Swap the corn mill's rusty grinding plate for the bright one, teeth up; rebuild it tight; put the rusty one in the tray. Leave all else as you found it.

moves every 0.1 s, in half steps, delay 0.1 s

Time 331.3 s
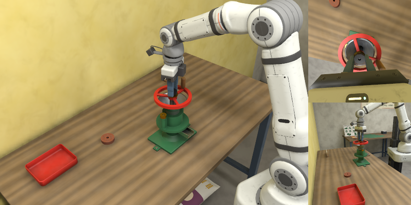C537 R512666486500600500556500583031e568572420

R500502503500612497500
R500502503500612497500
R500502503501614499500
R500502503501614499500
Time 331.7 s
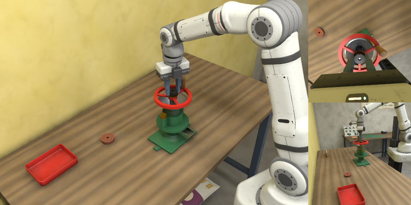C537 R512666486500600500598500520031e568572421

R500502503501614499500
R501502501501614499500
R501502501501616499500
R501502501501616499500
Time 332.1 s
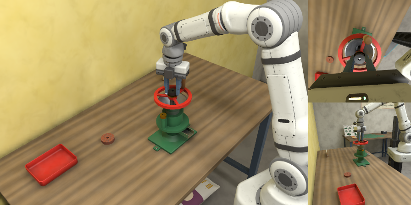C537 R512666486500600500584500446032e568572420

R500502500501618499500
R500502500500620500500
R500500500500618500500
R500500500499616499500
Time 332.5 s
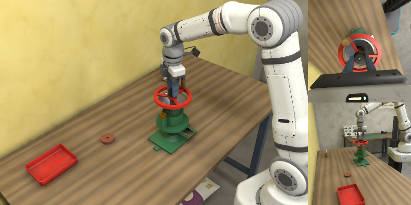C537 R513666486500600500520500402033e568572420

R499500501500608497500
R499500501501572499500
R499500501500532500500
hold
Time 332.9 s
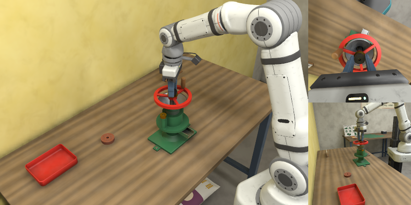C537 R512666486500600500469500405032e567572421

R501500501500502500500
hold
R501500501500506500500
R501500501500534500500
R500500500500558500500
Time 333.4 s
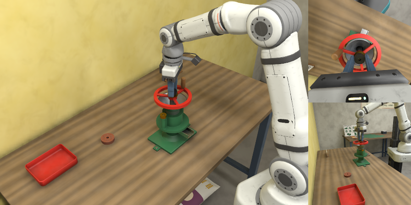C537 R512666486500600500466500406032e568572421

R499500501501552499500
hold
hold
hold
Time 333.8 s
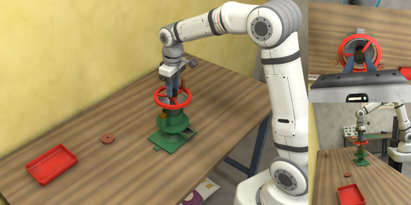C537 R512666486500600500443500418032e567572421

R501500501500504500510
R501500501500504500509
hold
R500500500
R499490499
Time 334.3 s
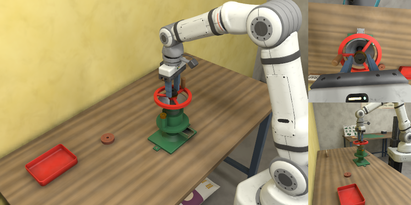C537 R513666486500600500442500418041e567572421

R499474499
R493462498500498500500
R480462500500496500500
R456478498499486499505
